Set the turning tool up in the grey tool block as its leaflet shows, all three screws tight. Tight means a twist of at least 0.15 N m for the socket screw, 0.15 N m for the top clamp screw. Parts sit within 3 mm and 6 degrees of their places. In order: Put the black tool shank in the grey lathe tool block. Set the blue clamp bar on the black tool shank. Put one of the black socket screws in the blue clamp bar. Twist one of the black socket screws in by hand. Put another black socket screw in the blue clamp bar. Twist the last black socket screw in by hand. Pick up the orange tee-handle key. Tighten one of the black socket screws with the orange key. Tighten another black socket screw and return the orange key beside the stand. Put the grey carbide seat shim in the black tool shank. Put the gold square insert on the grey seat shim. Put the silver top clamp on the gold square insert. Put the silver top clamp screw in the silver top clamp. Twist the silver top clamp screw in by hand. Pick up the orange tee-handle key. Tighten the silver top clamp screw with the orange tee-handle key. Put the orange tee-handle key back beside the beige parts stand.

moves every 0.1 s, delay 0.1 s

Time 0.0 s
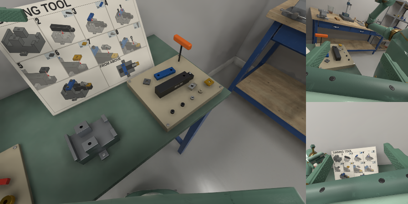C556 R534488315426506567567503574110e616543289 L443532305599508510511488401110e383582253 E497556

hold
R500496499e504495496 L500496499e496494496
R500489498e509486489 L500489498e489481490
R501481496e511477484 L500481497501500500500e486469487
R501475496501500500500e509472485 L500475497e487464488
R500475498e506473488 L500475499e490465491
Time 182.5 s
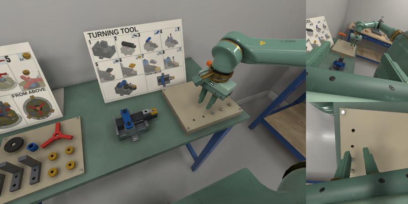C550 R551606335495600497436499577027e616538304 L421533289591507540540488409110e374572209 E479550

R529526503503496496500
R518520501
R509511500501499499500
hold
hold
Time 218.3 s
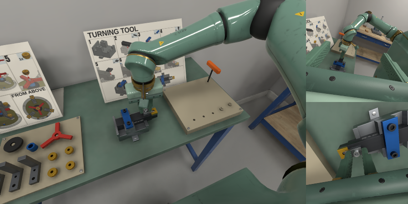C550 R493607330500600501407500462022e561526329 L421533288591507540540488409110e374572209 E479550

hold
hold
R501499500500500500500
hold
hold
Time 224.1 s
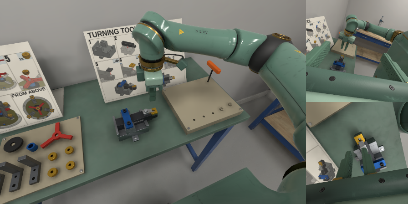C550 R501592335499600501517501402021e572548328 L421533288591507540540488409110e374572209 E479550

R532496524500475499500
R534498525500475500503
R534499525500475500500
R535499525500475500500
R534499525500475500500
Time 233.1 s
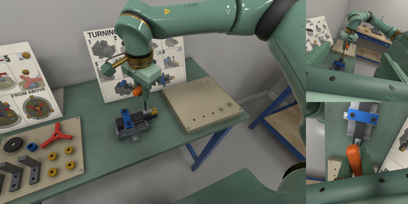C550 R492586328500600500428500569018e565527329 L421533288591507540540488409110e374572209 E479550

R500500500500511500500
R500501500500517500500
R500501501501519500500
R500501501500520500500
R500501501500520500500
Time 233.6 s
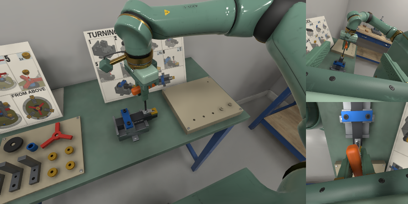C550 R492586328500600500448500585018e565528329 L421533288591507540540488409110e374572209 E479550

R500501501500519500500
R500501501500519500500
R500501501501519500500
R500501501501520500500
R500501501500520500500
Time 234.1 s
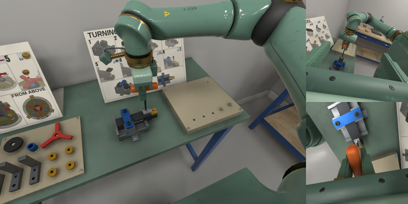C550 R491587329500600500483500599018e565530330 L421533288591507540540488409110e374572209 E479550

R500501501500519500500
R500500501500519500500
R500500501500519500500
R501501501500519500500
R501501501501519500500
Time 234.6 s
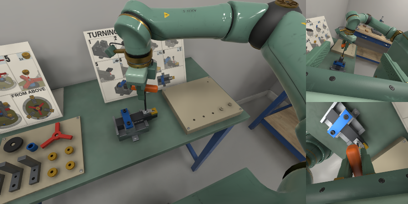C550 R491587330500600500520500598018e564532330 L421533288591507540540488409110e374572209 E479550

R501501501500515500500
R500501501500508500500
R500501500
hold
hold
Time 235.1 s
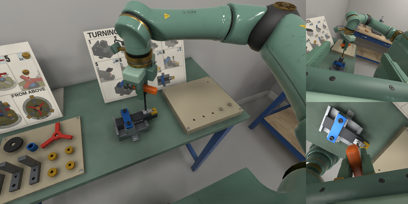C550 R491587330500600500538500593018e564533330 L421533288591507540540488409110e374572209 E479550

R501501500500503500500
R501501501500510500500
R501501501500516500500
R501501501500519500500
R501502501501519500500
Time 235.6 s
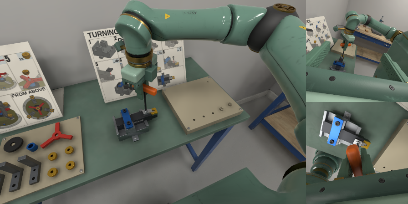C550 R492587330500600500554500584018e565534330 L421533288591507540540488409110e374572209 E479550

R501502501501519500500
R501501501500519500500
R502501501500519500500
R502502501500519500500
R502502501500519500500
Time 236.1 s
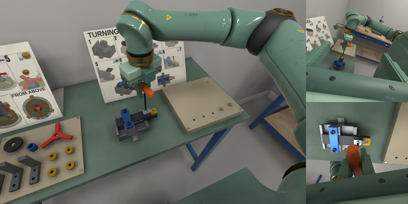C550 R492587331500600500580500560018e565536330 L421533288591507540540488409110e374572209 E479550

R502502501500520500500
R502501501500520500500
R501502500500517500500
R501502500500512500500
R501502500500509500500
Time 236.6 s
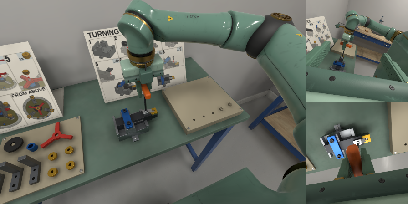C550 R493587331500600500595500531018e566538330 L421533288591507540540488409110e374572209 E479550

R500500500500498500500
hold
hold
hold
hold
R500500500500495500500
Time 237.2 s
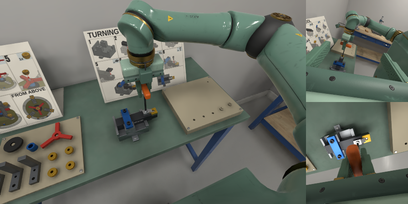C550 R493587331500600500595500531018e566538330 L421533288591507540540488409110e374572209 E479550

R500499500500492500500
R500498499500494500500
R500496499
R500493500
R501489500
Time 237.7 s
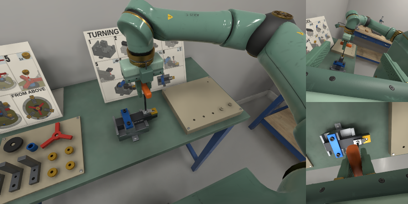C550 R493586331500600500592500539018e566537330 L421533288591507540540488409110e374572209 E479550

R506485504
R514484509
R526488518
R536493525
R541497529
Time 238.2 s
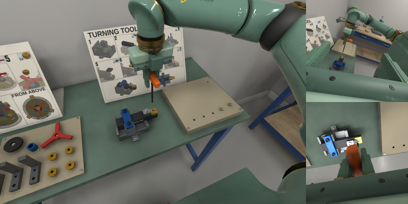C550 R501580337500600500592500539018e571533329 L421533288591507540540488409110e374572209 E479550

R541498530
R541499530
R542499530501501500500
R542499530
R543499530
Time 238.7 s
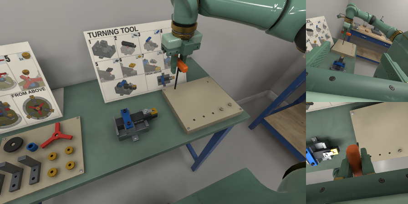C550 R523579354499600500592501538018e588531323 L421533288591507540540488409110e374572209 E479550

R542499530
R541500530500501499500
R541500530
R542501531
R542504530
